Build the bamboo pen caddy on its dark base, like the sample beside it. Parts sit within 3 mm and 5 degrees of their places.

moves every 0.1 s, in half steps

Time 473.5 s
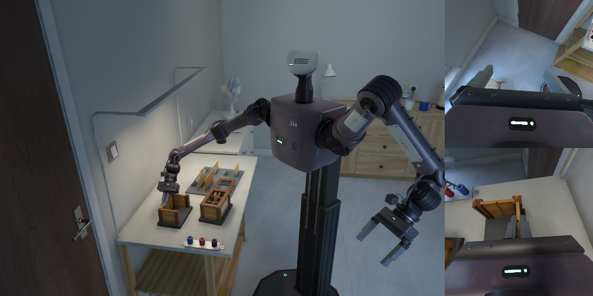C524 R406739604480566428403500526007e486651651 L597668433434573482482508598110e603560469

hold
hold
R503494499
R504476501
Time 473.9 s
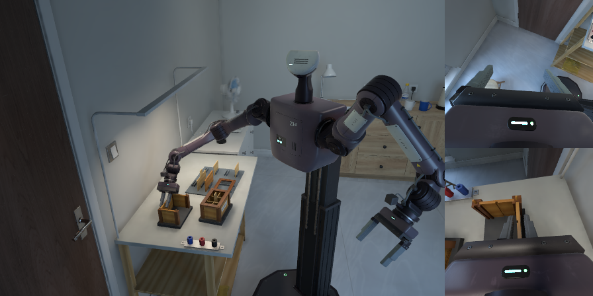C524 R406739604480566428404500526022e486651651 L596668433434573482482508598110e603560469

R504452501e510474540
R503428503
R504416501
R503428499
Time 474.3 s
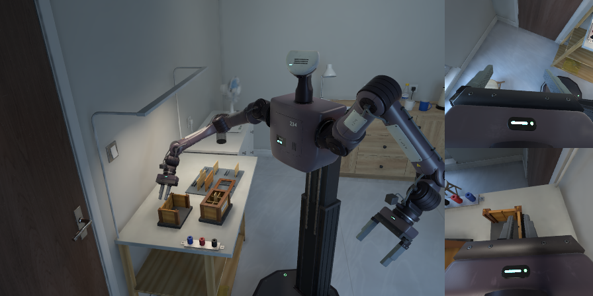C524 R406725605480567428404500526022e489644662 L597668433434573482482508598110e603560469

R503452499
R503476499
R502492501
hold
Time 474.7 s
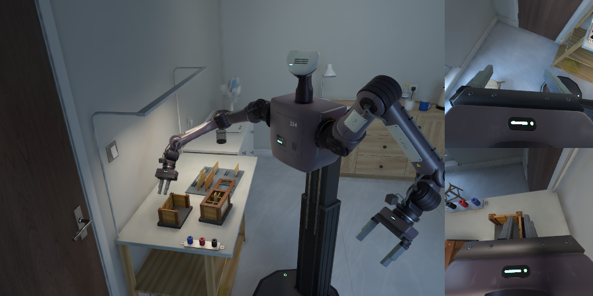C524 R406719604480567428404500526022e490641664 L596668433434573482482508598110e603560469

hold
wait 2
R504498501
hold
R504496501
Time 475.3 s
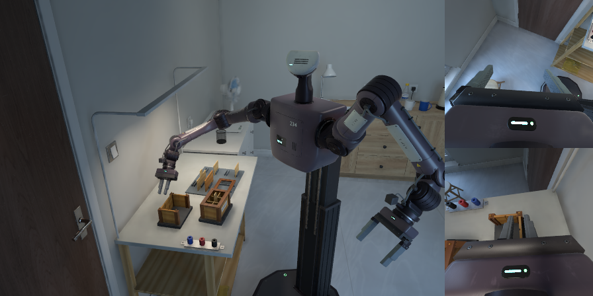C524 R406719604480567428404500526022e490641665 L596668433434573482482508598110e603560469

hold
hold
hold
B498498500
B491491500
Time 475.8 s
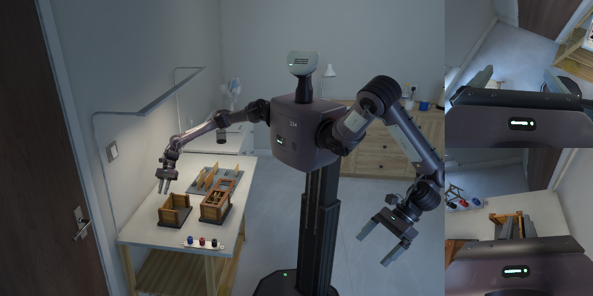C524 R406719605480567428404500526022e490640665 L596668433434573482482508598110e603560470

B482482500
B473473499
B466466499
B461460499
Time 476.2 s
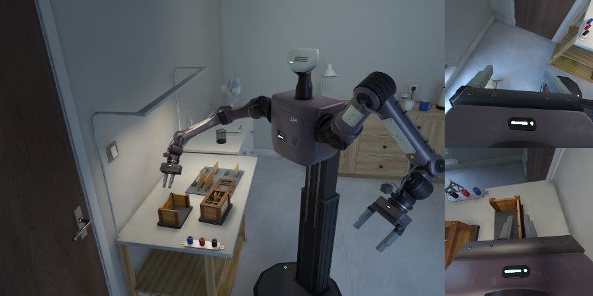C524 R410718620480567428404499526022e494640681 L600668448434573483483508598110e606560485

B458457499
B456456499
B457457499
B460460499
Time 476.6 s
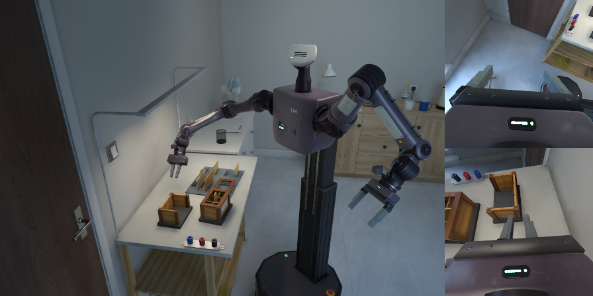C524 R416719651480566428404500527022e499640707 L605668478434573482483508598110e611560511

R503498497 B466465499
B472472499
B480480500
B489489500
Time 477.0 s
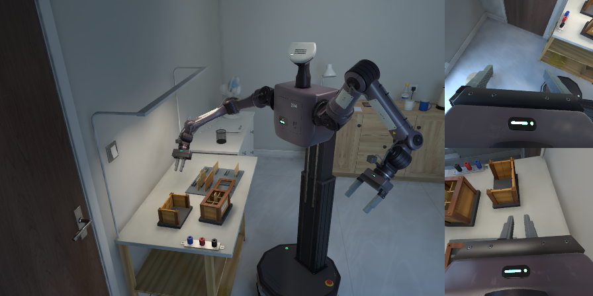C524 R419719666480566428404500527022e503641725 L608667494434573482483508598110e615560529

hold
hold
hold
hold
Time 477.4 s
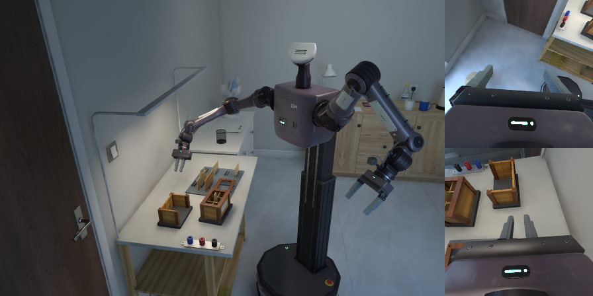C524 R419719665480567428404500527022e503641726 L608668493434573483483508598110e615560529

hold
hold
hold
hold
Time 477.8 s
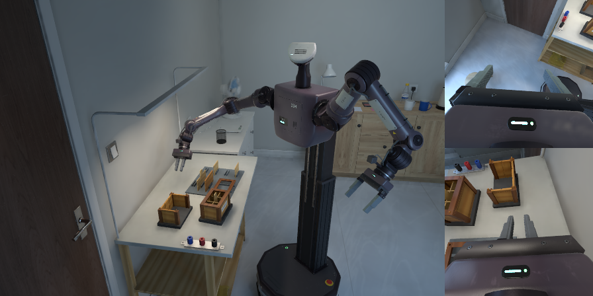C524 R420719667480566428404500527022e504640726 L608668494434573483483508598110e615560530

hold
hold
R522498509500500500511
R545498517500502500500
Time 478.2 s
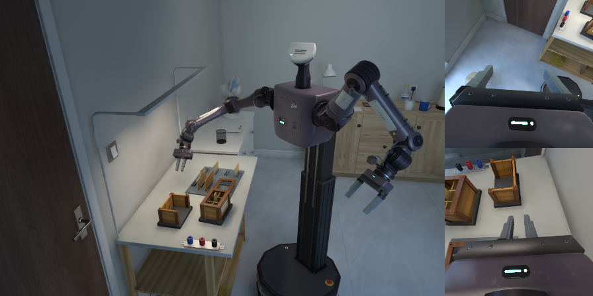C524 R422719667480567428404500527022e505640728 L608668494434573483483508598110e615560530

R567500526502502501500e536442552
R583498529502502501500e528402549
R596498530
R605500527500502500500
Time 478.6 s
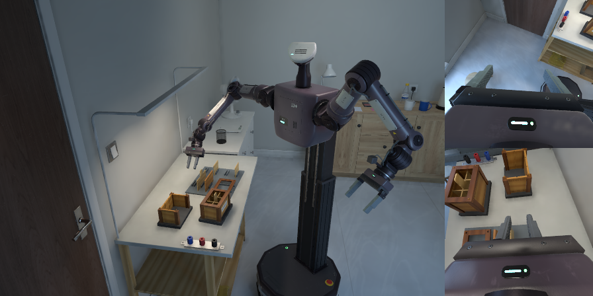C524 R438719673479568430404499528033e510620737 L608668494434573483483508598110e615560530

R607502528e490404492
R596508528498502499500e497444492
R576516525e504476500
R549526518500500500500
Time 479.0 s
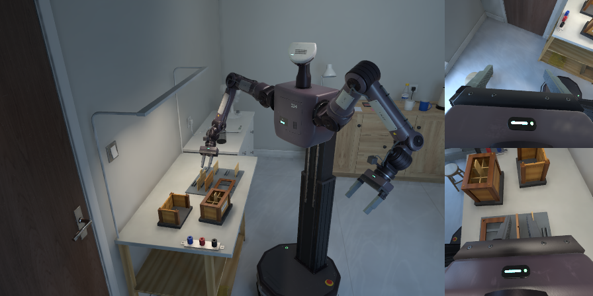C524 R459721678478568430405500530033e509605736 L608668494434573483483508598110e615560530

R521526508
hold
R500504500
hold
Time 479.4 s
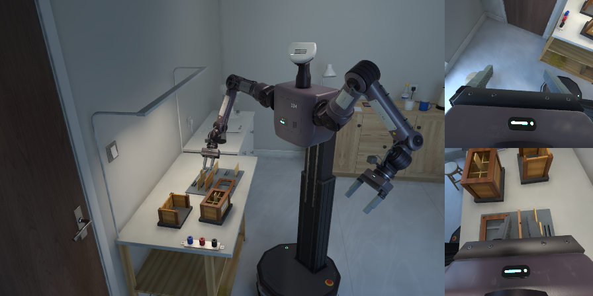C524 R461725679478568430405500530033e509608737 L608668494434573483483508598110e615560530

R502498501
hold
hold
R502508501
R504522501
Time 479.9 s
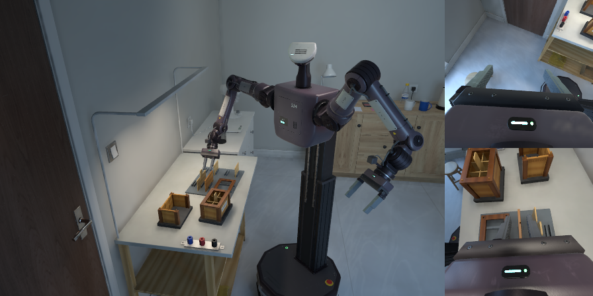C524 R461727679478568430404500530033e510609737 L608668494434573483483508598110e615560530

R504534500
R501540496
R499542491
R499542487
